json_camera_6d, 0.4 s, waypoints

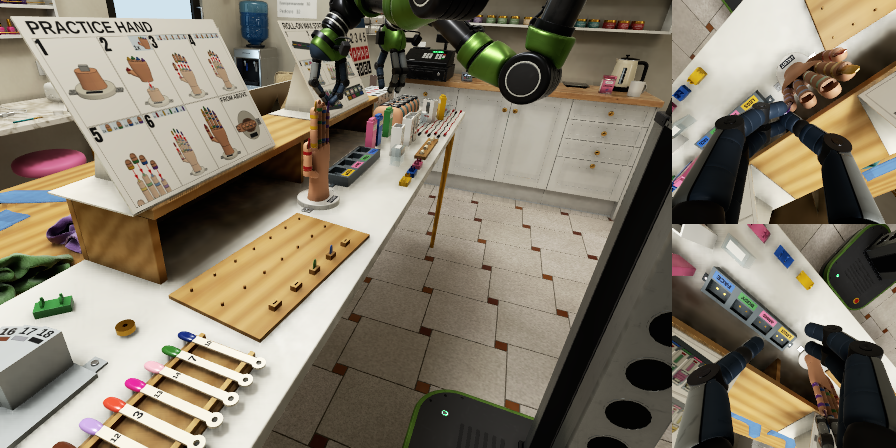R 142 -380 1089, -4 89 46, 43 43 -79, 45, tips 0 -31 146, 12 31 147, -12 31 147. L -18 -303 964, -2 91 41, -92 15 -37, 0, tips 0 4 145, 12 -5 146, -12 -4 146. Base. Camera 433, 4 -89 -46
{"right": {"position": [0.142, -0.380, 1.089], "rotation": [0.903, -0.166, 0.396, 0.427, 0.432, -0.794], "gripper": 0.045, "thumb": [0.000, -0.031, 0.146], "index": [0.012, 0.031, 0.147], "middle": [-0.012, 0.031, 0.147]}, "left": {"position": [-0.018, -0.303, 0.964], "rotation": [0.402, 0.384, -0.831, -0.916, 0.152, -0.372], "gripper": 0.000, "thumb": [0.000, 0.004, 0.145], "index": [0.012, -0.005, 0.146], "middle": [-0.012, -0.004, 0.146]}, "base": [0.000, 0.000, 0.000]}

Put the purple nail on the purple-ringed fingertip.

{"right": {"position": [0.142, -0.380, 1.089], "rotation": [0.903, -0.167, 0.396, 0.427, 0.432, -0.794], "gripper": 0.045, "thumb": [0.000, -0.031, 0.146], "index": [0.012, 0.030, 0.147], "middle": [-0.012, 0.030, 0.147]}, "left": {"position": [-0.018, -0.301, 0.967], "rotation": [0.400, 0.393, -0.828, -0.916, 0.166, -0.365], "gripper": 0.000, "thumb": [0.000, -0.002, 0.142], "index": [0.012, 0.000, 0.143], "middle": [-0.012, 0.001, 0.144]}, "base": [0.000, 0.000, 0.000]}
